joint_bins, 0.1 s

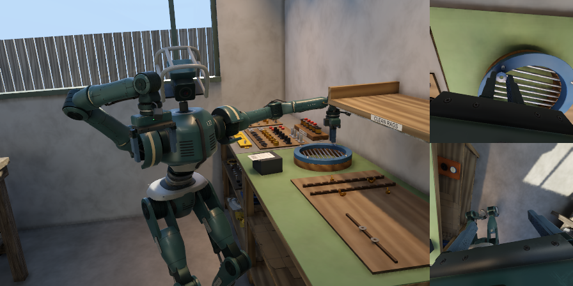R joints -14 133 38 94 -47 101 -151, 383 -323 315, 0 0 -100, 0 -100 0, 110. L joints 78 96 -69 54 -94 98 8, 242 756 88, 1 1 -100, 77 -64 0, 23. Torso joints 320. Base. Camera 1286 -753 623, -78 56 -28, 60 80 -7

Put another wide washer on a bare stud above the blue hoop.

128 128 128 128 128 128 128 255 128 124 129 121 126 128 125 39 128 128 128 128
